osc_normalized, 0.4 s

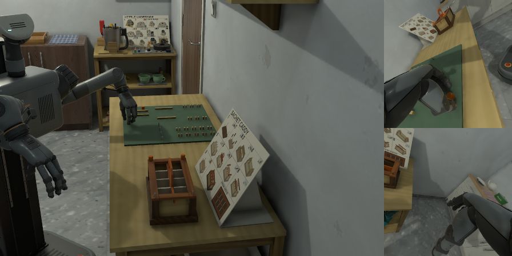R 534 -336 273, 0 0 -100, 100 0 0, 96, tips 17 -13 122, 29 106 123, 6 107 125, -18 107 121. L 98 581 37, -1 2 -100, -94 35 1, 32, tips 17 -23 124, 26 -71 125, 6 -71 124, -13 -40 67. Base. Camera 1363 -1011 879, -45 80 -40, 87 49 2

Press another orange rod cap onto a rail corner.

[0.000, 0.000, 0.000, 0.000, 0.000, 0.000, -1.00, 0.000, 0.000, 0.000, 0.000, 0.000, 0.000, 0.000, 0.000, 0.000, 0.000, 0.000, 0.000, -0.001, 0.003, -0.014, 0.000, 0.000, 0.000, 0.51, 0.001, -0.032, 0.002, 0.000, 0.032, -0.001, 0.000, 0.030, -0.001, 0.000, 0.000, 0.000, 0.000, 0.000, 0.000]
